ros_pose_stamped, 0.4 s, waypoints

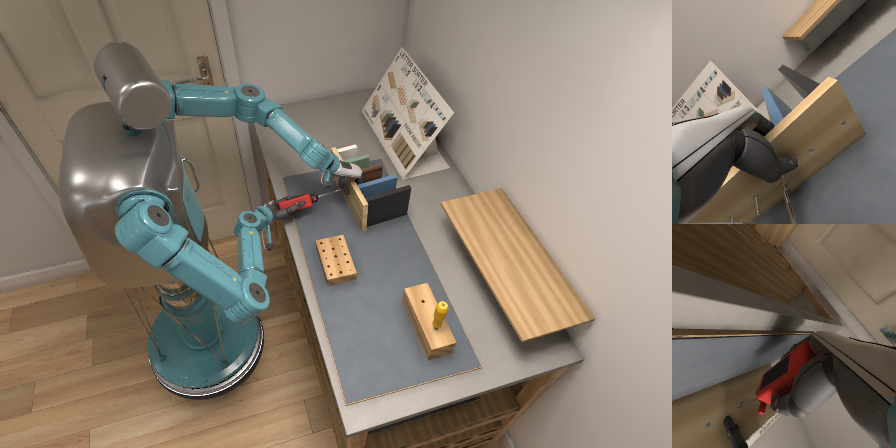R 452 36 70, 99 15 -4, -15 85 -50, 35, tips 6 21 123, 22 70 126, 5 74 126. L 622 28 93, 5 2 -100, -99 -12 -5, 9, tips 16 -38 123, 21 -61 126, 4 -62 126. Base. Camera 302 -980 1219, 16 61 -78, 97 -26 0
right_pose: {position: {x: 0.4516, y: 0.0363, z: 0.0704}, orientation: {x: -0.237, y: 0.680, z: -0.129, w: 0.682}}
right_gripper: {position: 0.0354}
right_thumb: {thumb_x: 0.0061, thumb_y: 0.0212, thumb_z: 0.1231}
right_index: {index_x: 0.0221, index_y: 0.0696, index_z: 0.1255}
right_middle: {middle_x: 0.0047, middle_y: 0.0735, middle_z: 0.1263}
left_pose: {position: {x: 0.6225, y: 0.0279, z: 0.0925}, orientation: {x: -0.747, y: 0.665, z: -0.013, w: 0.022}}
left_gripper: {position: 0.0089}
left_thumb: {thumb_x: 0.0160, thumb_y: -0.0378, thumb_z: 0.1229}
left_index: {index_x: 0.0207, index_y: -0.0615, index_z: 0.1257}
left_middle: {middle_x: 0.0044, middle_y: -0.0620, middle_z: 0.1259}
base: {forward: 0.0000, left: 0.0000, turn_left: 0.000}

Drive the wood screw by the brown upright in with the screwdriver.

right_pose: {position: {x: 0.4560, y: 0.0365, z: 0.0710}, orientation: {x: -0.237, y: 0.681, z: -0.129, w: 0.681}}
right_gripper: {position: 0.0207}
right_thumb: {thumb_x: 0.0080, thumb_y: 0.0516, thumb_z: 0.1141}
right_index: {index_x: 0.0207, index_y: 0.0496, index_z: 0.1194}
right_middle: {middle_x: 0.0048, middle_y: 0.0592, middle_z: 0.1220}
left_pose: {position: {x: 0.6134, y: 0.0279, z: 0.0763}, orientation: {x: -0.756, y: 0.654, z: 0.000, w: 0.017}}
left_gripper: {position: 0.0000}
left_thumb: {thumb_x: 0.0219, thumb_y: -0.0795, thumb_z: 0.0963}
left_index: {index_x: 0.0197, index_y: -0.0276, index_z: 0.1077}
left_middle: {middle_x: 0.0047, middle_y: -0.0419, middle_z: 0.1160}
base: {forward: 0.0001, left: 0.0001, turn_left: 0.000}
